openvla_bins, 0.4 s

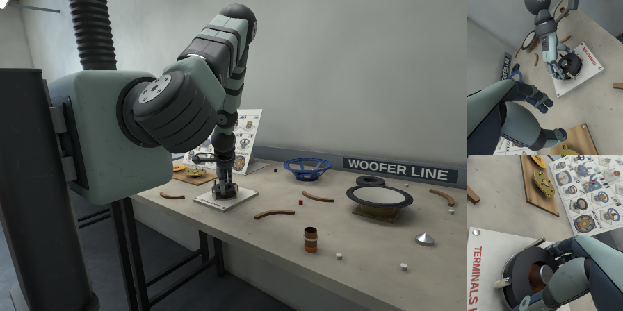R -35 105 892, 6 97 23, -3 -23 97, 81, tips 12 -11 103, 17 87 105, 3 86 105, -11 84 102. L -187 -43 1005, 8 97 24, -92 -3 40, 35, tips 12 -16 105, 20 -63 106, 6 -63 106, -9 -34 55. Base. Camera 351, -7 -97 -23

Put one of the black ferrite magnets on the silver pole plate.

128 133 130 128 128 128 221 127 127 129 128 128 128 128 127 128 128 127 128 128 128 128 128 128 128 111 128 128 128 128 128 128 128 128 128 128 128 128 128 128 128
